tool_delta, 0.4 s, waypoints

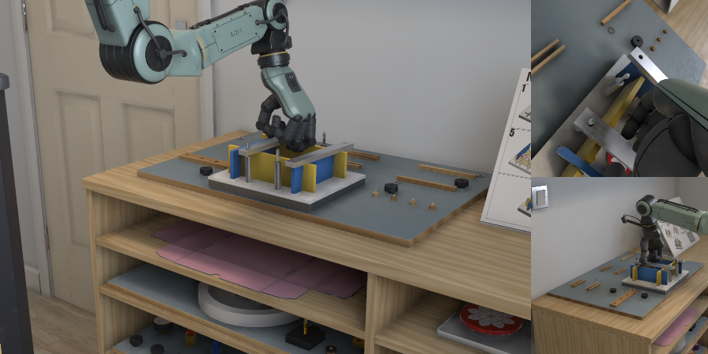R 25 404 1476, -35 92 19, 75 39 -53, 18, tips 22 30 129, 23 83 128, 8 53 94, -13 49 79. Base. Camera 495, 0 31 95, 100 0 0

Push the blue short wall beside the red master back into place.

R495494483491500500501t500500500i499500502m500500499r500500500 B500500500
